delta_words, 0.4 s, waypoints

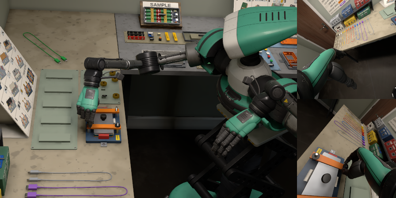R -107 1187 1490, -3 100 0, -7 -1 -100, 7, tips 15 31 124, 15 63 125, 6 45 64, -10 42 58, -22 41 52. L 353 989 1181, -1 100 1, 88 0 47, 96, tips 15 12 123, 21 -106 124, 4 -106 125, -13 -107 122, -28 -104 102. Base. Camera 1247, 6 58 81, 100 -10 0

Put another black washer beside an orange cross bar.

R down 9 tipright 1 close 7t501507498i501494498m500500500r500499500l500500501 L right 0 tipnear 1 B500500500
